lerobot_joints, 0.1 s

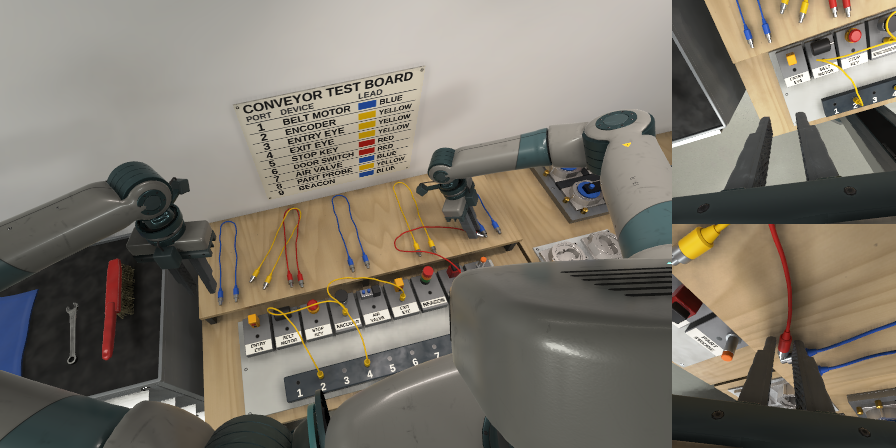R joints 78 35 -114 88 83 -88 4, 535 -334 957, -30 -39 -87, 80 -60 0, 20. L joints 117 65 -121 127 102 -85 47, 428 361 1209, -16 3 -99, -17 -99 0, 30. Torso joints 934. Base. Camera 78 122 1861, 54 -7 -84, -23 -97 -6
{"right_j1.pos": 78.3, "right_j2.pos": 34.7, "right_j3.pos": -114.3, "right_j4.pos": 87.7, "right_j5.pos": 82.7, "right_j6.pos": -88.5, "right_j7.pos": 4.3, "right_grip.pos": 16, "left_j1.pos": 117.0, "left_j2.pos": 65.1, "left_j3.pos": -120.5, "left_j4.pos": 126.7, "left_j5.pos": 102.3, "left_j6.pos": -85.1, "left_j7.pos": 47.4, "left_grip.pos": 23, "t1.pos": 934.3, "forward.pos": 0.0, "left.pos": 0.0, "turn_left.pos": 0.0}

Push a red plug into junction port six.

{"right_j1.pos": 78.0, "right_j2.pos": 34.6, "right_j3.pos": -114.3, "right_j4.pos": 87.5, "right_j5.pos": 82.4, "right_j6.pos": -88.1, "right_j7.pos": 4.4, "right_grip.pos": 16, "left_j1.pos": 117.1, "left_j2.pos": 65.1, "left_j3.pos": -120.5, "left_j4.pos": 126.8, "left_j5.pos": 102.3, "left_j6.pos": -85.1, "left_j7.pos": 47.4, "left_grip.pos": 23, "t1.pos": 934.3, "forward.pos": 0.0, "left.pos": 0.0, "turn_left.pos": 0.0}
